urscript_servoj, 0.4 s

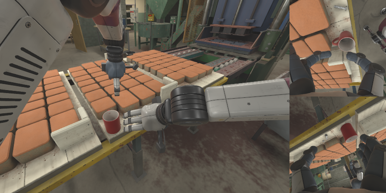R joints 124 14 76 115 66 44 172, 523 144 949, 34 58 -74, -62 73 29, 106, tips 0 -63 145, 23 61 147, 0 61 147, -23 61 147. L joints 155 -15 -26 86 25 -60 10, 633 312 987, -1 12 -99, -83 -55 -6, 33, tips 0 29 129, 23 -103 129, 0 -22 131, -23 -103 129. Torso joints 128. Camera 228 29 1283, 78 28 -57, 33 -94 0
servoj([2.1623, 0.2520, 1.3200, 2.0065, 1.1526, 0.7730, 3.0038]) # right
rq_move(40) # right
set_thumb([0.000, -0.063, 0.145]) # right
set_index([0.023, 0.061, 0.147]) # right
set_middle([0.000, 0.061, 0.147]) # right
set_ring([-0.023, 0.061, 0.147]) # right
servoj([2.7017, -0.2660, -0.4614, 1.4993, 0.4323, -1.0540, 0.1742]) # left
rq_move(188) # left
set_thumb([0.000, 0.029, 0.129]) # left
set_index([0.023, -0.103, 0.129]) # left
set_middle([0.000, -0.022, 0.131]) # left
set_ring([-0.023, -0.103, 0.129]) # left
set_torso([0.128])

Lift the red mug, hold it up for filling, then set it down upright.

servoj([1.8221, 0.1823, 1.4187, 1.9560, 0.6391, 0.8666, 2.9701]) # right
rq_move(39) # right
set_index([0.023, 0.062, 0.146]) # right
set_middle([0.000, 0.062, 0.146]) # right
set_ring([-0.023, 0.062, 0.146]) # right
servoj([2.5656, -0.2341, -0.3486, 1.3054, 0.3144, -1.0270, 0.0894]) # left
rq_move(200) # left
set_thumb([0.000, 0.024, 0.129]) # left
set_torso([0.129])
